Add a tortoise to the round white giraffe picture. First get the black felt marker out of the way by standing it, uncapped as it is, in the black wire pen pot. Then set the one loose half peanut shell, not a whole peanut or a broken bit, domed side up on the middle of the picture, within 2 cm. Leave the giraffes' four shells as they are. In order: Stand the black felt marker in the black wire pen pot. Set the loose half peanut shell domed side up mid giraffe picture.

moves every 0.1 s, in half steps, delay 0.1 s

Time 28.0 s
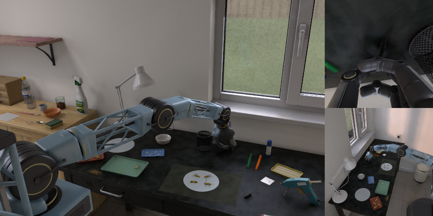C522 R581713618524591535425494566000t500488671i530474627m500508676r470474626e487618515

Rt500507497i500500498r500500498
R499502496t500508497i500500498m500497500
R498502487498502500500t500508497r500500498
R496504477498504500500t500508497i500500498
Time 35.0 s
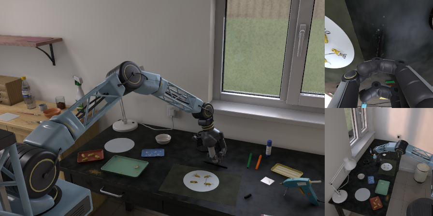C522 R564709578532594489546495589000t500492669i530475619m500510678r470475620e457586532

Rt500442514i500590562m500559505r500590562
Rt500424507i500636535m500570500r500636535
Rt500443500i500619502m500546496r500619502
Rt500467494i500566480m500530493
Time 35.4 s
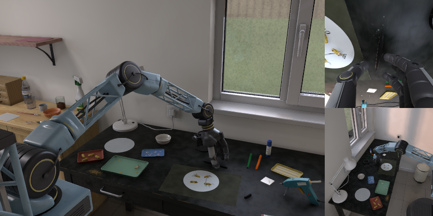C522 R564709578532594489546495589090t500447684i530550683m500560686r470550684e457586532

Rt500481493i500523487m500515495r500522487
Ri500512492r500512492
Ri500509493r500508494
Rt500499499i500506495m500499500r500507494
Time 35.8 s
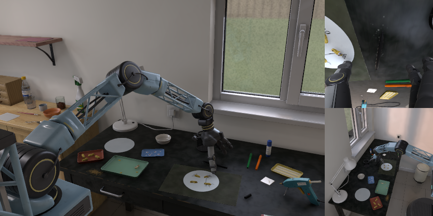C522 R564709578532594489546495589152t500410677i530620661m500590678r470620661e457586532

R502498498502500502500t500504500m500495500
R502496498503500505500t500508500m500491500
R505496497503500507500t500510499i500502498m500490499
R505496497503502507500t500510499m500490499
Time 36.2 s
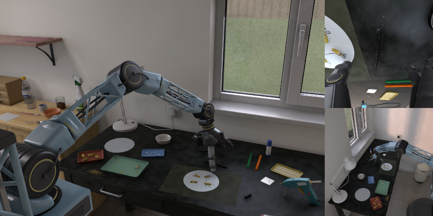C522 R564708578530595491546494589144t500415677i530623658m500582679r470624657e459585531

R505498497503502507500t500508499m500490499
R504496499503500507500t500507500m500490500
R504496499503500507500t500506500m500490500
R504496499503502507500t500507500m500489500
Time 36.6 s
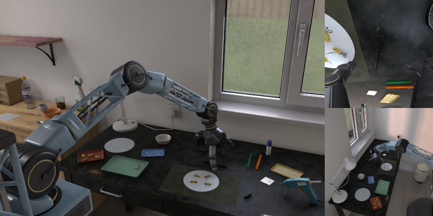C522 R565708577526596492547495588123t500424676i530622659m500571678r470625657e462585529

R502498498503502507500t500507500m500489500
R502498498503500505500t500508500m500489500
R505496497503500505500t500508500m500489500
R505496497503500507500t500509500m500488500
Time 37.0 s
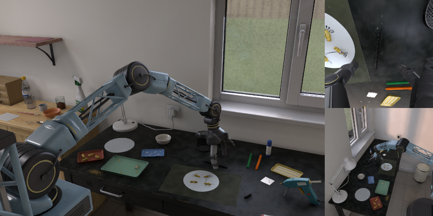C522 R566707577521598494547495588100t500433676i530622659m500556678r470625657e466584526

R504498499503502507500t500509500m500488494
R504498499503502507500t500509500m500488489
R505498497503500507500t500509500m500489485
R505498497503500505500t500509500m500490488
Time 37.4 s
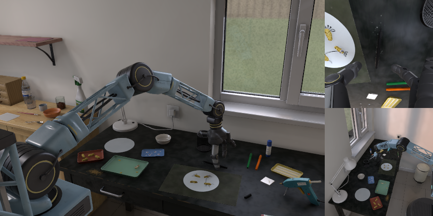C522 R566706577516599496548496587074t500442676i530622659m500540670r470625657e469585524

R504500499503502505500t500509498m500491493
R502500498503502507500t500510492m500490497
R505500497503500507500t500511487m500490499
R504500499503500507500t500511484m500495500
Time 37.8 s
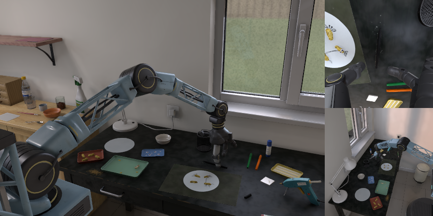C522 R567707576512599498549496587050t500455672i530622659m500528660r470625657e472586521

R504498499503500507500t500510488m500495500
R505500497503502507500t500509494
R504500499503502505500t500507498
R502502500503500505500t500506500
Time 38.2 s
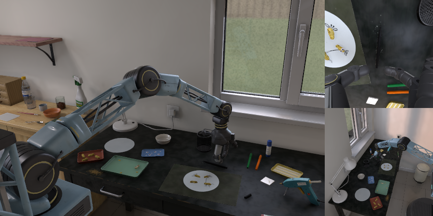C522 R568707576508600499550497587033t500466658i530622659m500522660r470625657e475587520

R504502499503500507500t500505501
R505502495503502507500t500506501
R505504497503502505500
R502504498503500505500t500500499m500498499r500500501
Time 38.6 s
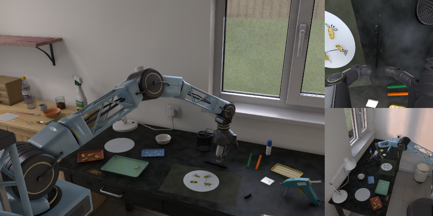C522 R569707575504600501551497586025t500473658i530622659m500521660r470625657e478589518

R504506499503500507500t500499500m500499500
R505506497503502507500t500499500
R504504499503502507500t500502499i500502498m500497499r500498502
R502502498503500505500t500503500i500503497m500501500r500500499
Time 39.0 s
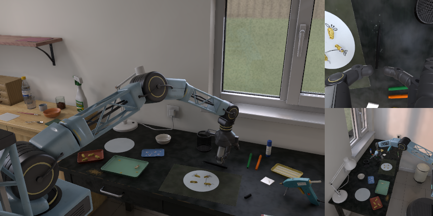C522 R570708575500600503551497586023t500474658i530622659m500520660r470625657e481591516

R505504497503500505500i500504496r500500499
R505504497503502507500r500501499
R504504499503502507500
R504506499503500507500
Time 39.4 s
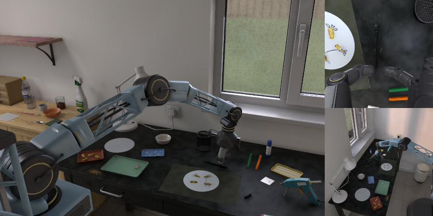C522 R570709575496600505552498585021t500476658i530622660m500521660r470624657e484594514

R504504499505500505500
R505504497505502505500
R502504498503502507500
R502504498
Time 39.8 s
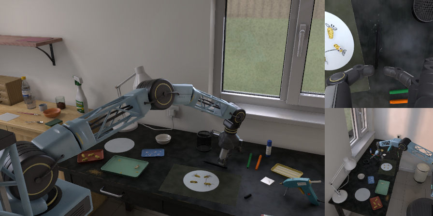C522 R571710574492599508553497585021t500477658i530622660m500521660r470625657e487596511

R503504496502500502500
hold
hold
R500500502
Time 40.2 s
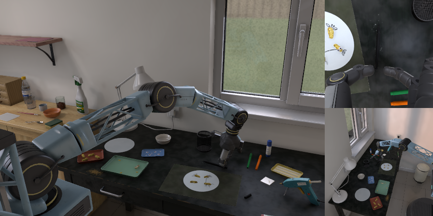C522 R571711574490599509553498585021t500477658i530622660m500521660r470625657e489598510

hold
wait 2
R498502500
R496506501
R496508501
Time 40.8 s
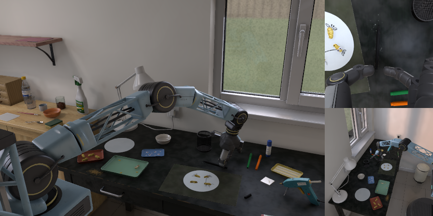C522 R571711574490599509553498585021t500477658i530622660m500521660r470625657e489598510

R496508501
R494508501
R494508501
R496508499
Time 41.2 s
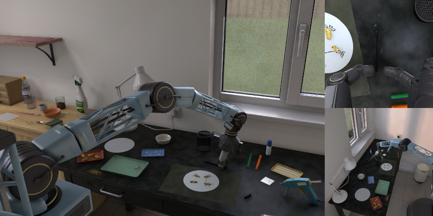C522 R570713575490599509553498585021t500477658i530622660m500521660r470625657e488598511

R496508499502500500500
R496508501
R496508501
R498508500
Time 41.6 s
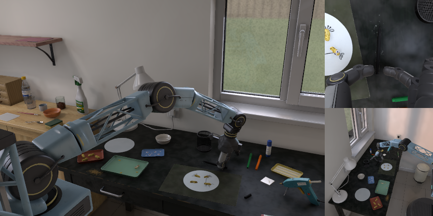C522 R569715575489599510553497585021t500477658i530622660m500521660r470625657e488598511

R500508500
R500508500
R498508500
R498508500
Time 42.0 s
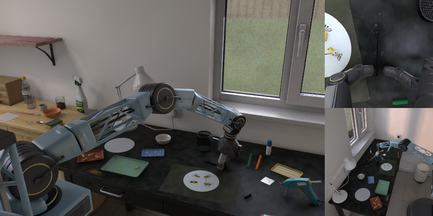C522 R569717575489599510553497585021t500477658i530622660m500521660r470625657e488599511

R500506500
R500506500
R500506500
R500508500
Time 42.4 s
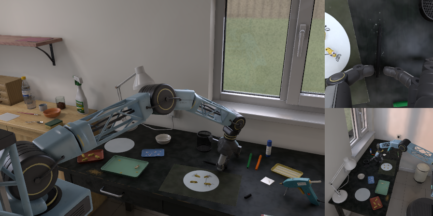C522 R569718575489599510553497585021t500477658i530622660m500521660r470625657e488601511

R500500500
hold
hold
hold
hold
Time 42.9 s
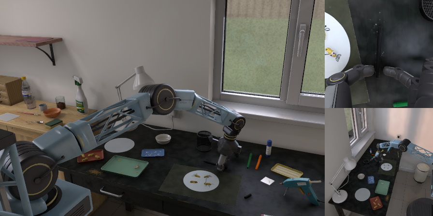C522 R569718575489599510553497585021t500477658i530622660m500521660r470625657e488600511

hold
R500502500t500501500i500503497m500499500
Rt500504500m500496500
hold
Rt500504500m500495500
R500496500t500503501m500495501
R500488500t500503501
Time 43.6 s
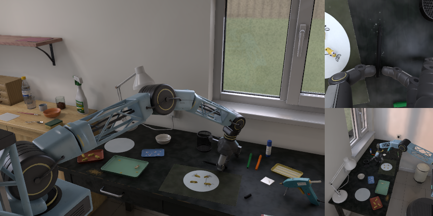C522 R569718575489599510553497585012t500481657i530621660m500516660r470625657e488601511

R500480500t500503500m500495500
R500476500t500504500m500494500
R500474500t500504500m500494500
R500474500t500504500m500495500
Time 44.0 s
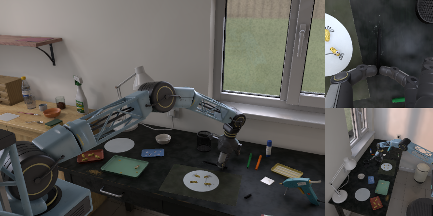C522 R569714575489599510553497585003t500484658i530621660m500510660r470625657e488598511

R500476500t500504500
R500482500t500505500
Rt500501499m500497498
Rt500501498i500501499m500496497r500495504
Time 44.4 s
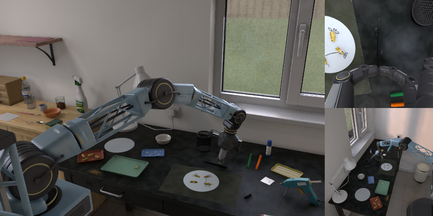C522 R569709575489599510553497585000t500488659i530621660m500508661r470625657e487594510

Rt500501498i500499501r500493506
Ri500498502m500496498r500493506
Ri500498501r500493506
Ri500498501r500494505
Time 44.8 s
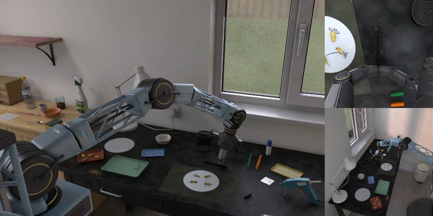C522 R569710575489599510553497585000t500488658i530618663m500507660r470617663e487595510

hold
R500504500t500498500i500502498m500501499r500500499
R500508500t500493500i500506496m500509500r500507494
R500510500500498498500t500489500i500507494m500514500r500510491
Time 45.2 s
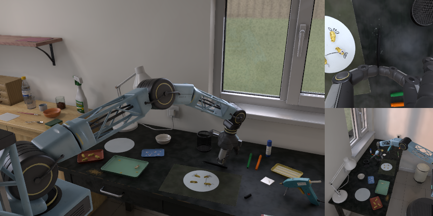C522 R569710575489599510553497585000t500486658i530619662m500509660r470615665e488595510

R500510500i500506495r500510492
R498510500t500495500
R500510500t500498500
R500510500
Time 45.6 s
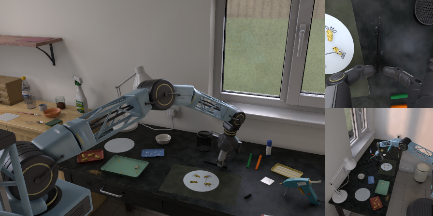C522 R569713575490599510552497585020t500477657i530625657m500521660r470625657e488596511

R500510500
R500510500
R500510500
R500510500
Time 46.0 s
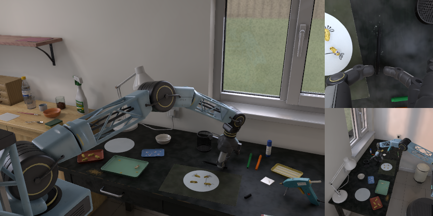C522 R569715575490599510552497585021t500477658i530625657m500521660r470625657e488598511

R500510500
R500508500
R500506500
R500506500
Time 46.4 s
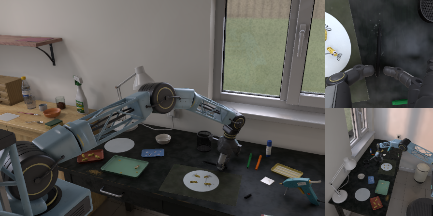C522 R569717575490599510552497585021t500477658i530625657m500521660r470625657e488599511

R500506500
R500506500
R500506500
R500508500
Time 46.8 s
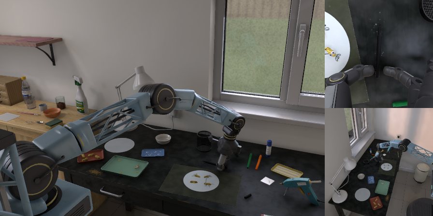C522 R569718575490599510552497585021t500477657i530625657m500521660r470625657e488600511

R500500500
hold
hold
hold
hold
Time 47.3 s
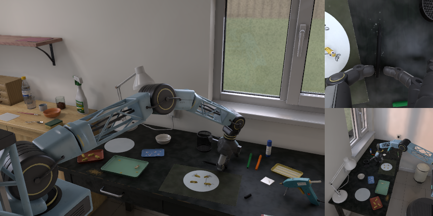C522 R569718575490599510552497585021t500477657i530625657m500521660r470625657e488600511

hold
Rt500503501m500497500
Rt500506500m500495500
hold
Rt500504500m500495500
Rt500503500m500495500
Rt500503500m500495500
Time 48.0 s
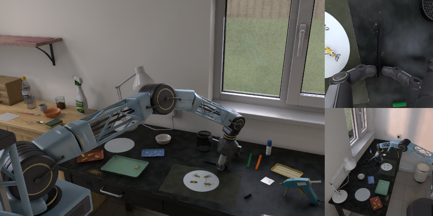C522 R569718575490599510552497585010t500483658i530625657m500515660r470625657e488600511

Rt500503500m500495500
Rt500499500m500499499r500499501
Rt500501498i500496504m500496497r500496503
Ri500493506r500494505
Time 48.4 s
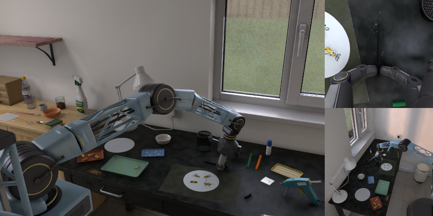C522 R569718575490599510552496585006t500483658i530625657m500513660r470625657e488600511

Rt500503499i500493506m500495498r500493506
Ri500495504r500492506
Ri500495504m500497499r500492506
Ri500495503
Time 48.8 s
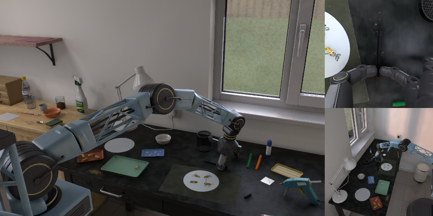C522 R569718575491599510552496585004t500484657i530617664m500511659r470617663e488600511

Rt500503499i500496503m500496499r500493505
R498504498i500497502
Ri500496502
hold
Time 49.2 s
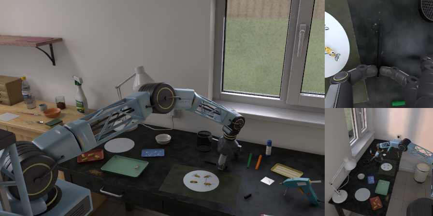C522 R569717575491599511552495585004t500484658i530610668m500511660r470615665e488599511

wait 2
R496502497497500504500
R496498497495500503500
R498490498
R498482500t500504498i500498502m500494497r500493504
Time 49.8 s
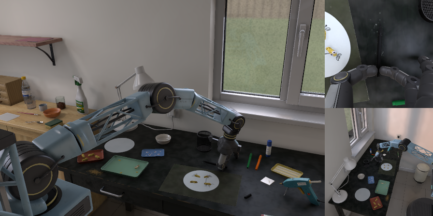C522 R569717575490599510552497585004t500484658i530609668m500511660r470614665e488599511

R500474500i500496503m500493497r500493504
R500472500500500502500t500505498i500494504m500493496r500493504
R500476500i500493504m500492495r500493504
R500484500t500506497i500493504m500491495r500493504
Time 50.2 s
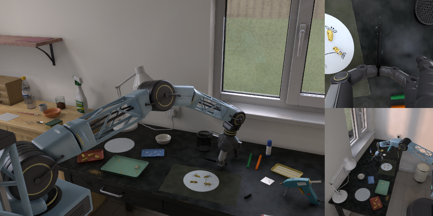C522 R569712575490599509552498585003t500485658i530605671m500511660r470606670e488597511

R500490500i500494503r500493504
Ri500494503r500494503
hold
Ri500497501r500497502
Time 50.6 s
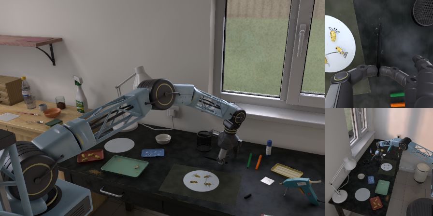C522 R569710575489599509552498585003t500485658i530597675m500511660r470598675e488595510

hold
hold
R496488509499494494500
R494474521499488486500
R490462533500482478500
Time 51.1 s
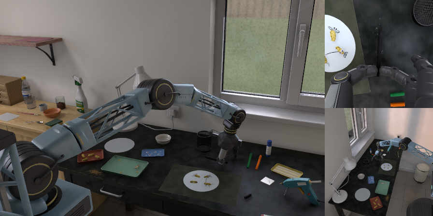C522 R569709576492599509549496587003t500485658i530595676m500511660r470596676e485592512

R489458539501478474500
R490454541499476471500
R489454539499476471500
R489456539499476471500
